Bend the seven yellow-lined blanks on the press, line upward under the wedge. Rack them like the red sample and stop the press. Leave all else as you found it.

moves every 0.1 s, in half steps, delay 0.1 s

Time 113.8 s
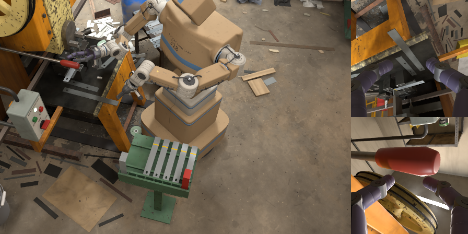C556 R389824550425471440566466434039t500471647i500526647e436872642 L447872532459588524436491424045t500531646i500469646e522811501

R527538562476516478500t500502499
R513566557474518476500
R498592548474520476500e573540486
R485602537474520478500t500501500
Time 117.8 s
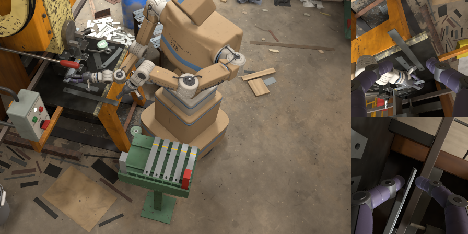C556 R359909586400509498492406468012t500486646i500515647e460884627 L447872532459588524436491424045t500531646i500469646e522811501

Rt500505500i500495500
Rt500505500i500495500
Rt500503500i500494500
Rt500499500i500494500
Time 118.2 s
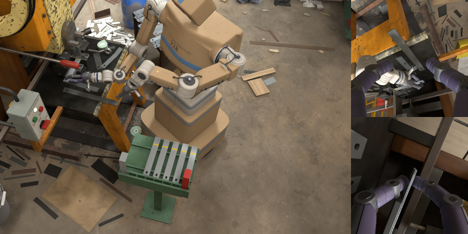C556 R359909586400509498492406468002t500491647i500510647e460884627 L447872532459588524436491424045t500531646i500469646e522811501

Rt500511494i500484492
Rt500523487i500470481
Rt500525485i500469478
Rt500519490i500476485
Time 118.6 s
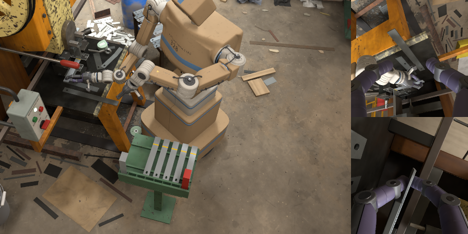C556 R359909586400509498492406468000t500492646i500506646e460884627 L447872532459588524436491424045t500531646i500469646e522811501

Rt500521488i500473482
R498504498502500500500t500524486i500468478 Lt500498499i500501500
R500502498510500497500t500527483i500464474 Lt500489497i500514497
R504500496516502495500t500528482i500462472 Lt500498500i500502500
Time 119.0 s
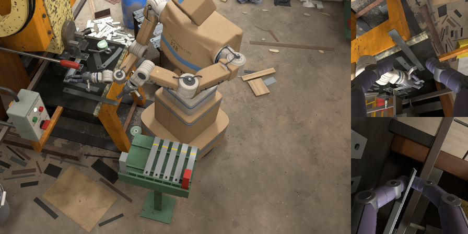C556 R359909586400509498492406468000t500493645i500506646e460884627 L447872532459588524436491424045t500531646i500469646e522811501

R510500497 Lt500488497i500518495
R520500494504502500500 Lt500502501i500497501
R537498491502504500500
R557496485502504500500
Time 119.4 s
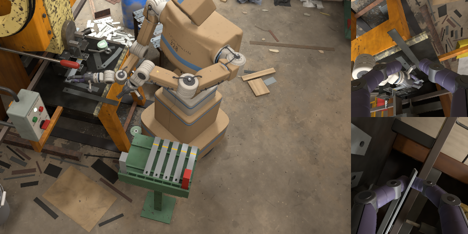C556 R363908585401511500490408462000t500493645i500506646e461885627 L447872532459588524436491424026t500523645i500480645e523811501

R576494478
R588494471506500502500
R585494465510492503500
R575494462512484505500
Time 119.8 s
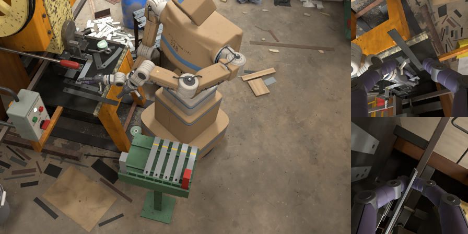C556 R380906580401511501490409459000t500493645i500506646e471887626 L447872532459588524436491424035t500526646i500474646e523811501

R563496459517478507500e526508520
R551496458521472506500 L496502498
R541498459523468506500 L495498492498502502500
R535496457521466506500 L497492484496506506500
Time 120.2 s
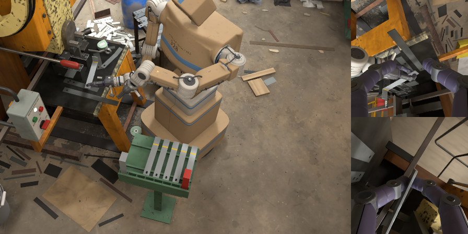C556 R393904571402508484502415448000t500493645i500506646e476889631 L447872532459588524436491424036t500526646i500474646e522811501

R531498457521466508500 L500486474493510513500
R531498457521466508500 L503478460491512517500
R533496457521466506500 L506472447488518521500
R533494457521466506500 L505466441486522525500
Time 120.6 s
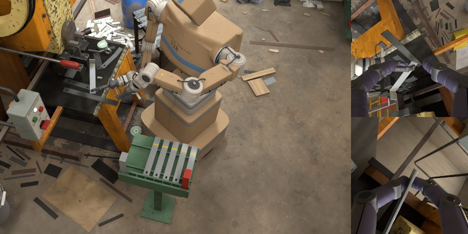C556 R401903561408507462520424438000t500493645i500506646e474890639 L448868526452585522432480430036t500526646i500474646e527811495

R533496457523466508500 L507462435484522527500
R533496457523466508500 L507462435484522527500
R531496457521466506500 L507462435484524529500
R531494455521466506500 L507462435484524529500
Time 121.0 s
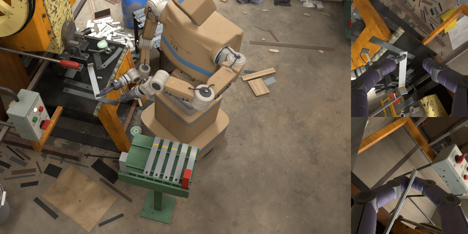C556 R409902551419510442539435435000t500493645i500506646e469889646 L450859512439576522428458445036t500526646i500474646e538810485

R532492453519466509500 L507464435484522527500
R534490451519464511500 L507464435484522527500
R534490447517464511500e459486493 L505464437486522527500
R536490443515464511500e459484483 L507462435486524527500
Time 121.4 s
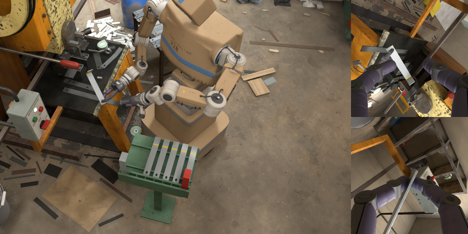C556 R417899541436515425559447439000t500493645i500506646e461887649 L452851499428565525431438464036t500526646i500474646e551811477

R537488441513464511500 L507464435484522527500
R537484437513464511500 L507462433484522529500
R537482433511464513500 L507464435484522529500
R539482431511462513500 L505466439484522527500
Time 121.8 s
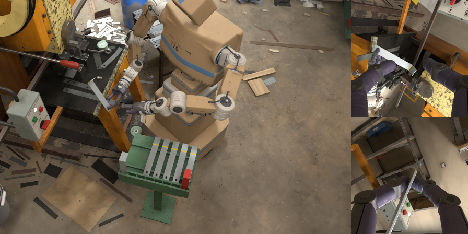C556 R426896527455518412577458452000t500493645i500506646e452883646 L454842485421553531441422482036t500526646i500474646e560811474

R540480427509462513500 L504470448488520523500
R538478427505464514500 L503478460491514517500
R540476423503462514500 L500486472493510513500
R544476420503460514500 L499494484
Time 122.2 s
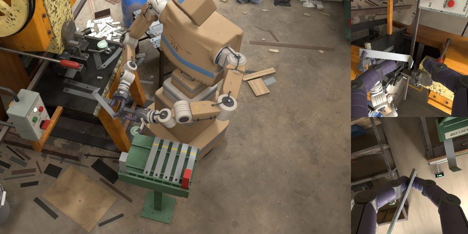C556 R435892511478519404591469473000t500493645i500506646e445878638 L455835475418543537453412496036t500526646i500474646e562811473

R542476420505462514500 L498500494498502502500
R542474418503462514500
R542474418503462514500
R538476425503466512500 L496502500
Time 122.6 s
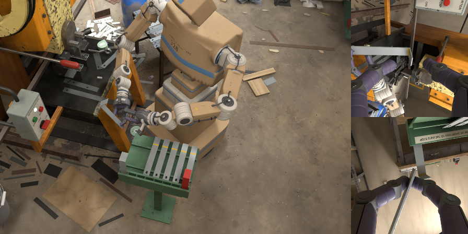C556 R446887494503521402598480499000t500493645i500506646e440871623 L455834474417542538454411499036t500526646i500474646e562810473

R531478435503472510500
R526482448501476510500
R517488467500484506500
R509494481500492504500
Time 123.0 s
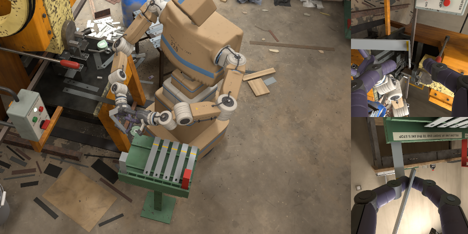C556 R453883482520523405598487518000t500493645i500506646e439861607 L455834474417542538454411498036t500526646i500474646e562810473

R501498492500496502500
hold
hold
hold
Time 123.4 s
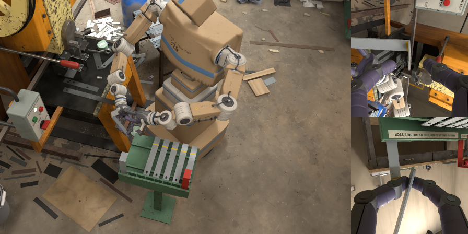C556 R454882480523523405597488521000t500493645i500506646e440858603 L455834474417542538454411498036t500526646i500474646e562810473

hold
hold
hold
hold
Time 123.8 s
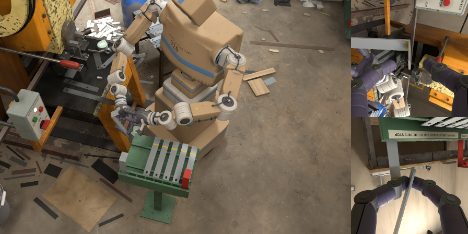C556 R454882480523523405597488521000t500493645i500506646e440858603 L455834474417542538454411498036t500526646i500474646e562810473

hold
L486508505502502502500t500498500i500501500
L477516512502504504500t500496500i500504500
L465522519502506506500t500496500
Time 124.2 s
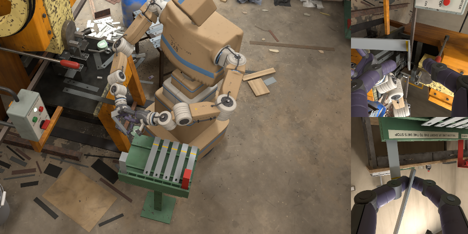C556 R454882480523523405597488520000t500493645i500506646e440858603 L454835474417541538455411498035t500526646i500474646e561811473

L460524521504506506500t500496500i500504500
L461522519t500496500i500504500
L469516515500502500500t500496500
L479510510t500496500i500504500
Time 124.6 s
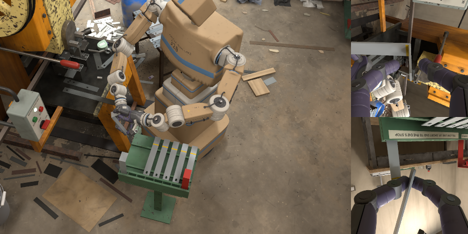C556 R454882480523523405597488520000t500493645i500506646e440859603 L447839479418537542458409498024t500520646i500479646e555814475

L484506505500500500500t500496500i500504500
Lt500496500
Lt500496500i500504500
Lt500496500i500504500
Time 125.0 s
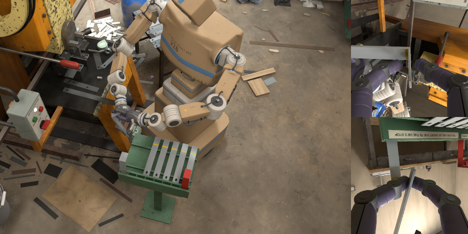C556 R454882480523523405597488520000t500493645i500506646e440859603 L445840480418538543458409498015t500515646i500483646e552814477

Lt500496500
Lt500496500i500504500
Lt500496500i500504500
Lt500496500
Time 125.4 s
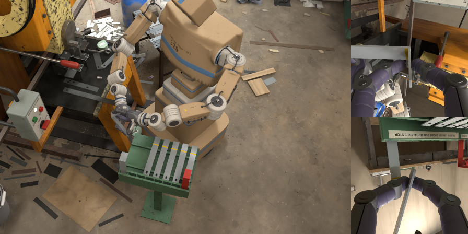C556 R454882480523523405597488520000t500493645i500506646e440859603 L445840480418538542458409498006t500510646i500487646e552814476

Lt500501500i500504500
Li500504500
Li500504500
Li500504500
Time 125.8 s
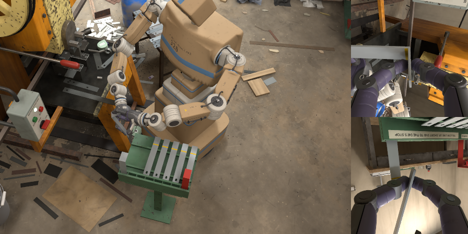C556 R454882480523523405597488520000t500493645i500506646e440859603 L445840480418538542458409498002t500510646i500492646e552814476

Lt500495498i500506497
Rt500527483i500462471 Lt500484493i500522488
Lt500475485i500534475
Lt500473483i500538471
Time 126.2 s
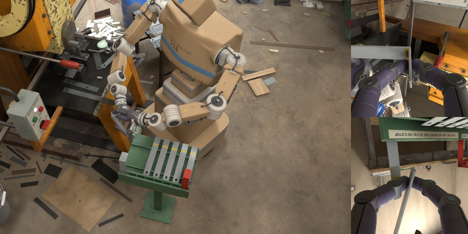C556 R454882480523523405597488520000t500493645i500506646e440858603 L445840480418538542458409498000t500508645i500494646e552814476

hold
hold
hold
hold
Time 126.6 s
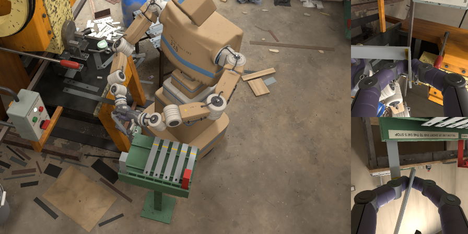C556 R454882480523523405597488520000t500493645i500506646e440859603 L445840479418538542458409498000t500507644i500495645e552814476

hold
hold
hold
Rt500525484i500463472
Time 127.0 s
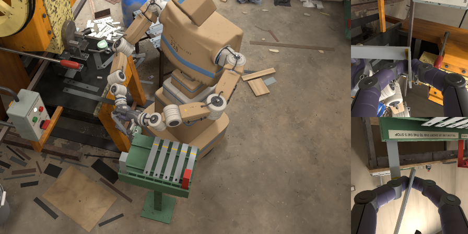C556 R454882480523523405597488520000t500493645i500506646e440858603 L445840480418538542458409498000t500507644i500495645e552814476

R498502502t500513493i500480489
Rt500499500i500500501
Rt500498500i500502500
R498502502t500496500i500504500
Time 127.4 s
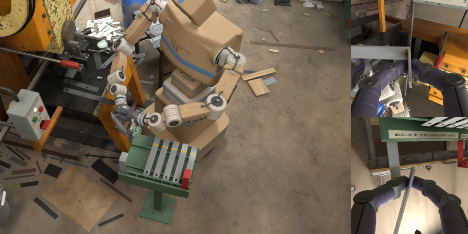C556 R454882480523523405597488520000t500491645i500508647e440859603 L445840480418538542458409498000t500507644i500494645e552814476

R496500506t500489500i500512499 L496500500500498500500
R493500515t500477500i500522500 L498496498500496502500
R490498527502502500500t500482500i500518500 L504494494498490502500
R485498539502504502500t500491500 L509496489496484502500
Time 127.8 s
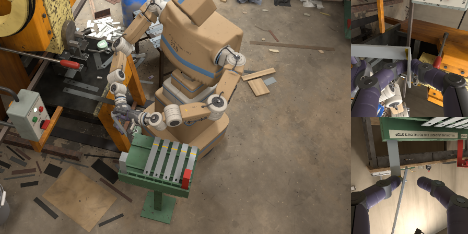C556 R453882482523523405597488520022t500480646i500518646e439859605 L445840480417537541458409498000t500507644i500494645e553815476

R480498552504508506500 L513498487494476504500
R473500562505514508500i500501500 L519500482494470506500
R465504569507520511500 L526506480493466509500
R461508569509524513500 L530512480493464509500
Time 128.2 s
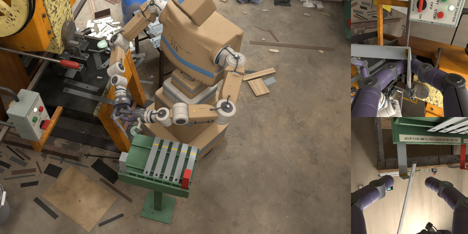C556 R449881492516527405599491514042t500470646i500529646e434862616 L448839476410536526462408494000t500507644i500494645e562818473

R459512563511528517500e487506541 L530516480493462509500
R461518559513530517500e494506531 L530514480493462509500e568524495
R458518557514532519500e502508522 L530516478493462509500e560520497
R458518555514534519500e507512515 L530516478493462509500
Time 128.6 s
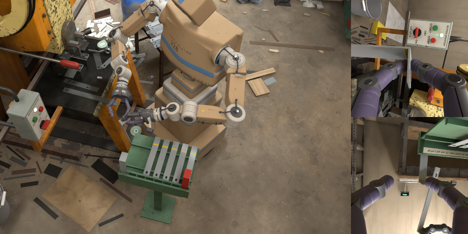C556 R440883507490536407600504491042t500470646i500529646e430864628 L456841470405529495471405490000t500507644i500494645e574824471

R458520555514534519500e509514507 L530518478493462509500
R460520553514532519500e510512499 L526516478493462509500
R460518551512532519500e507506489 L526516478493462509500
R462518547511530517500 L526516478493462509500
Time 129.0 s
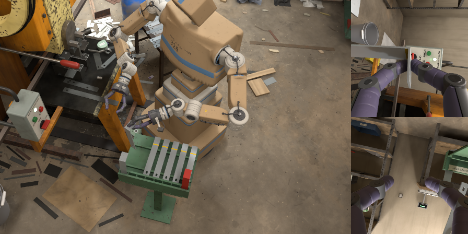C556 R432886518467541415594518472042t500470646i500529646e431866634 L462844466407523471479403488000t500507644i500494645e579829471

R465518541511526515500 L524518470493462509500
R470514530509520513500 L519516462493464507500
R478510520505514510500 L512516451492470505500
R483506509502510506500 L503516442494476504500
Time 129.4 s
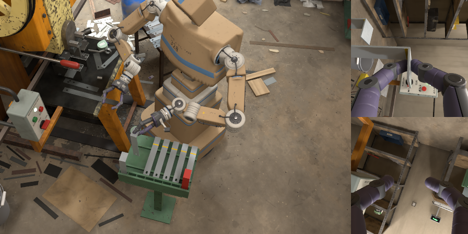C556 R426889528447542427584532457042t500470646i500529646e430865633 L469847458419515444489401489000t500507644i500494645e578836472

R486504503 L493516434496482504500
L485512433498488504500
L483508441498494502500
L484508453
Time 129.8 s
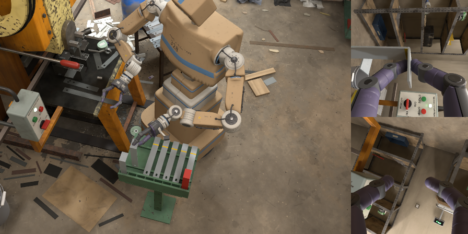C556 R424889530443542429582534454042t500470646i500529646e429864631 L468850444425512435493401490000t500507644i500494645e575839473

L487504469
R494504498 L491502483
L495502492
L496502498
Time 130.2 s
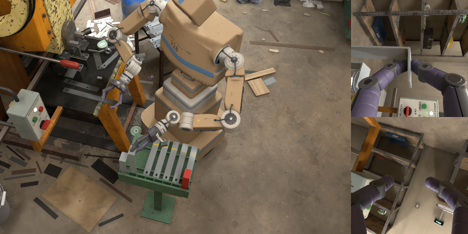C556 R424889529443542429582534454042t500470646i500529646e429864630 L466851438426512434493401491000t500507644i500494645e574839474

hold
hold
hold
hold
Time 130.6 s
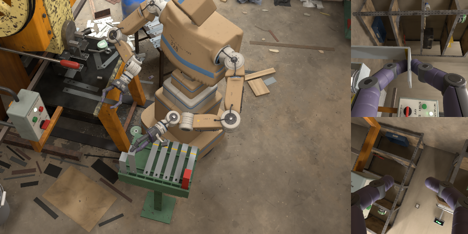C556 R424890529443542429582534454042t500470646i500529646e430864630 L466851438426512434493401490000t500507644i500494645e574839474

hold
R492502497
hold
hold
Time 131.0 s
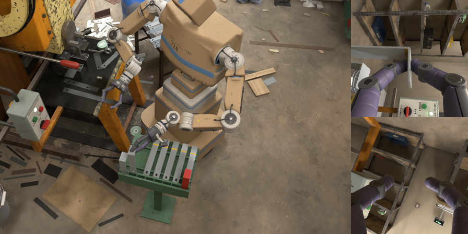C556 R424889529443542429582534454042t500470646i500529646e430864630 L466851438425512434493401490000t500507644i500494645e574839474

hold
hold
hold
hold
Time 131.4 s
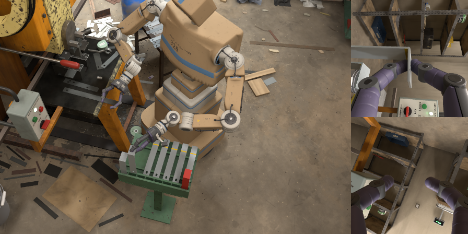C556 R424889529443542429582534454042t500470646i500529646e430864630 L466851438425512434493401491000t500507644i500494645e574839474

hold
hold
hold
hold
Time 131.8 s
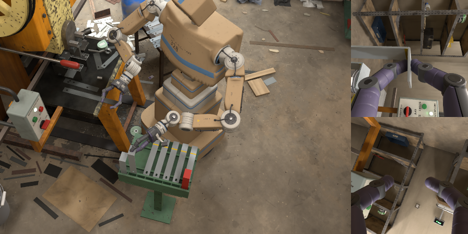C556 R424889529443542429582534454042t500470646i500529646e430864630 L466851438425512434493401490000t500507644i500494645e574839474

hold
hold
L496502500
L496504500498500502500
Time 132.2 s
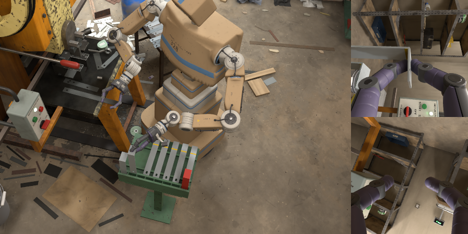C556 R424889529443542429582534454042t500470646i500529646e430864630 L466851438425512434493401491000t500507644i500494645e574839474

L494506500498502504500
hold
L496506500
L496512500
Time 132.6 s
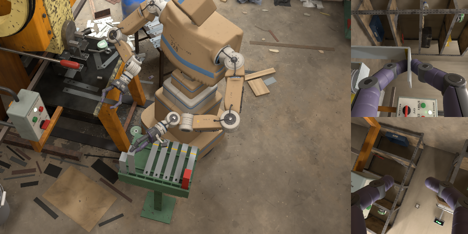C556 R424889529443542429582534454042t500470646i500529646e430864630 L465851438425510435495401491000t500507644i500494645e574840474

L496522500
L498530500
L498538500
L496546500
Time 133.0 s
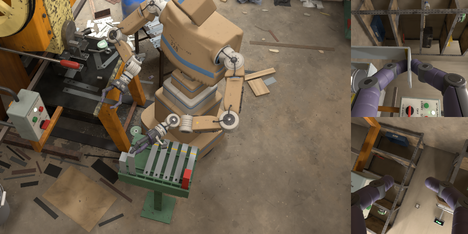C556 R424889529443542429582534454042t500470646i500529646e430864630 L466856438425510435494401491000t500507644i500494645e573841474

L496558502
L498562502
L498556502
L498548502
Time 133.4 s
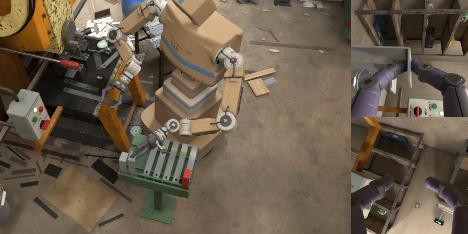C556 R424889529443542429582534454042t500470646i500529646e430864630 L465867438425510435495401491000t500507644i500494645e572846477

L498532502
L498520502
hold
hold
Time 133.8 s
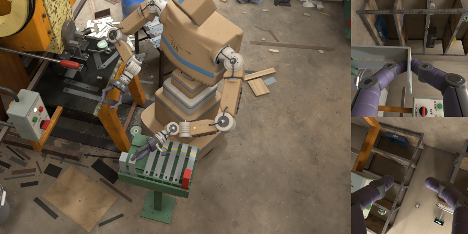C556 R424889529443542429582534454042t500470646i500529646e430864630 L466873438425510435495401491000t500507644i500494645e571850478

hold
hold
hold
L498500500
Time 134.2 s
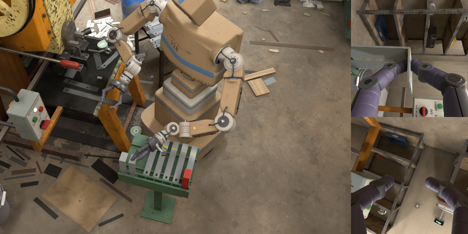C556 R424889529443542429582534454042t500470646i500529646e430864630 L466873438425510435495401491000t500507644i500494645e571850479

Le512492495
hold
hold
hold
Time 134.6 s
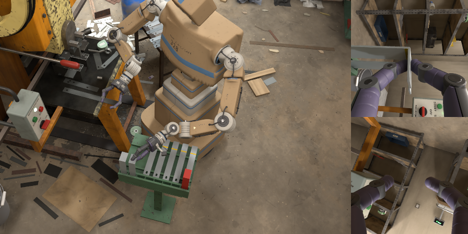C556 R424889529443542429582534454042t500470646i500529646e430863630 L466873438425510435495401491000t500507644i500494645e570849478

hold
Lt500476485i500536473
Lt500488494i500520490
L498504500t500501500i500500501
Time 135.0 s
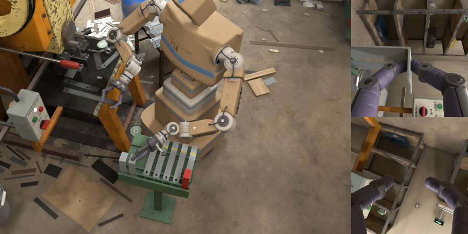C556 R424889529443542429582534454042t500470646i500529646e430863630 L466873438425510435495401491000t500507644i500494645e570849478

Lt500502500i500498500
Lt500504500i500496500
L502502506t500512500i500487499
L509500511t500515501i500482500
